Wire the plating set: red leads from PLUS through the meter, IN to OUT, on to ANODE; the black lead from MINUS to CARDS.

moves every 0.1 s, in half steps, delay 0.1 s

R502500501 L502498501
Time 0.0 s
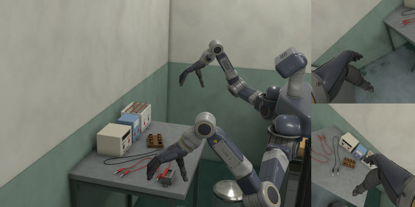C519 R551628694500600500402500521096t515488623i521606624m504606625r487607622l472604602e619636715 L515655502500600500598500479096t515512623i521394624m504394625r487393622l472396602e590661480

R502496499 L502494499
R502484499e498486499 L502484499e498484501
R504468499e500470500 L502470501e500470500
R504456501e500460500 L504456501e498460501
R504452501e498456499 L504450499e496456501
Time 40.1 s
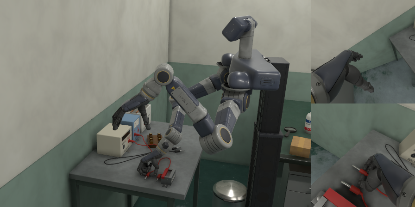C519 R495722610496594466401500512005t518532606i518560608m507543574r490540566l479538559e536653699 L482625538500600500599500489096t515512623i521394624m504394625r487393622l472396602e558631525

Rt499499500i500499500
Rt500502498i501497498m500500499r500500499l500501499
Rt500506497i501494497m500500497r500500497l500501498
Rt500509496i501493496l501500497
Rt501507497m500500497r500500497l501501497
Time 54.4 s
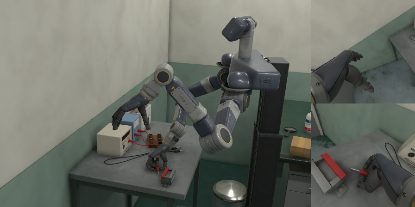C519 R506722623504594466401500488012t518528607i517566608m507544574r490540566l479540559e541655719 L482625538500600500599500489096t515512623i521394624m504394625r487393622l472396602e558631525

hold
R503504500
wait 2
Rt500505500i501495500
hold
Ri501495500
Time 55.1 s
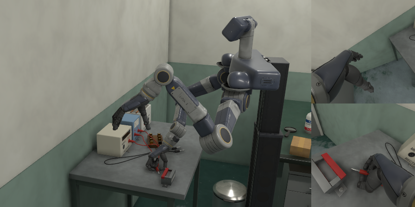C519 R506722623504594466401500488011t518528606i518565608m507544574r490540566l479540559e541654719 L482625538500600500599500489096t515512623i521394624m504394625r487393622l472396602e558631525

R502504503i500495500
Ri500495500
Rt499502500i500495500
Rt499500499i500499499
Rt500504498i501496498m500500497r500500498l500500498
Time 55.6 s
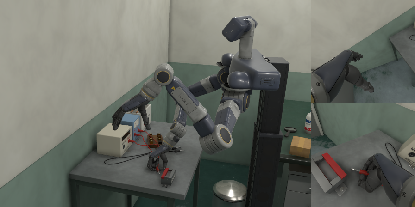C519 R506722623504594466401500488004t518532606i518558608m507544574r490540566l479540559e541654719 L482625538500600500599500489096t515512623i521394624m504394625r487393622l472396602e558631525

Rt500508496i501493496r500500497
Rm500500497r500500497l501500497
R502500503t501508497i502491496m500500497r500500497
R502494503m500500497r500500497l501500498
R504478505m500500497r500500497l500500498
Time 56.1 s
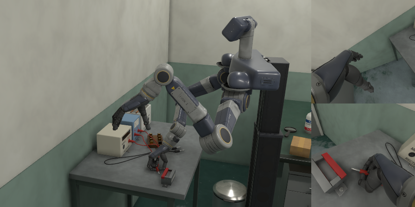C519 R506722623504594466401500488002t518534605i519558607m507544570r490540562l479540556e541654719 L482625538500600500599500489096t515512623i521394624m504394625r487393622l472396602e558631525

R504458509498504501500t500505498i500494498m500500497r500500497l500500498
R509440518497508502500t500503499i500496499m500500497l500500498e498482524
R512424529492512503500m500500497r500501498l500501498e502478536
R515412536491516504500t500503498i501495497m500500497e509480541
R517406542492518503500t500504498i501494497m500501498r499501498l500501498e510482540
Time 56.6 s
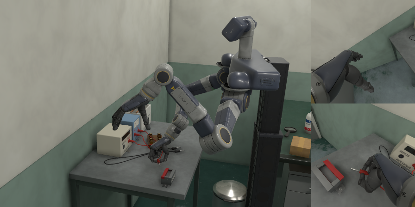C519 R508709626500593463400498494002t518534606i519558608m507544565r491540559l479540553e541651725 L482625538500600500599500489096t515512623i521394624m504394625r487393622l472396602e558631525

R515404546492520503500t500505497i501493496r499501499e511482537
R513408550492522506500t500506497r500501499l500501499e512482536
R510410556492524506500t501507496i502492495r500502499e512480536
R505412559492524503500t501508496i502491495e514480535
R502414562494526505500e511480532
